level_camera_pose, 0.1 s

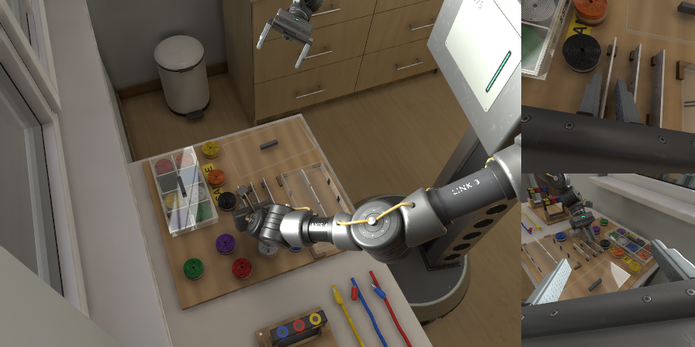R 52 840 960, -41 27 -87, -90 -30 33, 110. L -40 1082 601, -25 70 66, 93 0 36, 19. Base. Camera 1852, 0 83 55, 100 0 0
R513710490459527413410470533110 L490771400475570566593500536019 B500500500

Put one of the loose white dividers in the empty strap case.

L490772400
